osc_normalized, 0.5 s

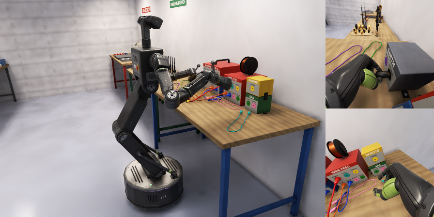R 457 -354 1024, 42 67 -61, 84 -54 -1, 18, tips 15 23 125, 15 70 126, 6 44 75, -10 40 67, -22 39 60. L 651 431 862, 64 15 -75, 20 -98 -2, 4, tips 8 -36 123, 15 -66 125, 7 -45 63, -10 -43 56, -22 -42 51. Base. Camera -472 -1698 1457, 31 89 -34, 94 -34 -5

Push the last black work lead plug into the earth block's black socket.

[-0.002, 0.000, 0.001, 0.000, 0.000, 0.000, 0.61, 0.000, 0.000, 0.000, 0.000, 0.000, 0.000, 0.000, 0.000, 0.000, 0.000, 0.000, 0.000, 0.000, 0.000, 0.000, 0.019, -0.004, -0.002, 0.000, 0.000, 0.000, 1.00, -0.006, -0.001, 0.003, 0.000, 0.000, 0.000, 0.000, 0.000, 0.000, 0.000, 0.000, 0.000, 0.000, 0.000, 0.000, 0.000, 0.000, 0.000]
